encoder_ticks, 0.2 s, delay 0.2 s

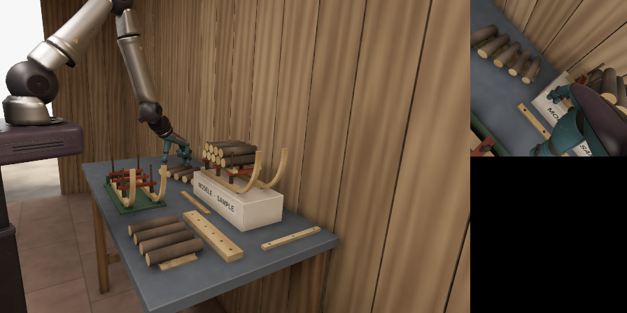R joints 6 42 -6 124 -23 -25 17, 490 -52 158, 0 1 -100, 100 -3 0, 90, tips 14 -5 124, 24 99 125, 6 99 125, -10 41 66, -21 39 60. Torso joints 848. Base. Camera -205 -905 465, 76 61 -24, 63 -77 4
2115,2528,1975,3455,1788,1767,2239,90,14,-5,124,24,99,125,6,99,125,-10,41,66,-21,39,60,848,0,0,2048

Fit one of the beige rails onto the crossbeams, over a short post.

2062,2640,1909,3400,1966,1733,2258,90,15,-5,125,24,100,125,6,100,125,-10,41,66,-21,39,60,848,0,0,2048
